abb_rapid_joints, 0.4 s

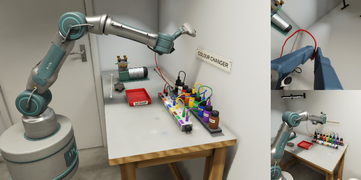R joints -4 31 78 83 71 32, 690 284 306, 20 96 -22, 77 -1 64, 9. Torso joints 36. Base. Camera 577 -801 506, -7 92 -39, 100 6 -4
MoveAbsJ [-4.4,31.0,78.4,83.1,70.9,32.5], vmax, fine, tool0;
g_MoveTo 8.6;
Set_torso [36.1];
Set_base [0.0,0.0,0.0];

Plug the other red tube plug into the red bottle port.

MoveAbsJ [-0.5,34.7,85.4,104.3,61.7,35.3], vmax, fine, tool0;
g_MoveTo 0.0;
Set_base [0.0,-0.2,0.0];
